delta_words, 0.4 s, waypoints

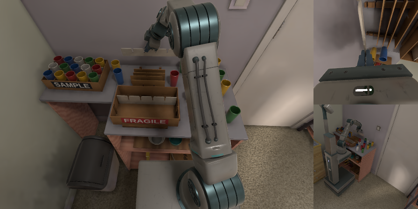R -53 497 720, -42 85 31, -2 33 -94, 3. Base. Head 0 54. Camera 684, 0 81 58, 100 0 0

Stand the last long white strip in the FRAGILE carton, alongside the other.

R left 8 down 1 near 145 tipnear 10 tipleft 2 close 3 B500500500
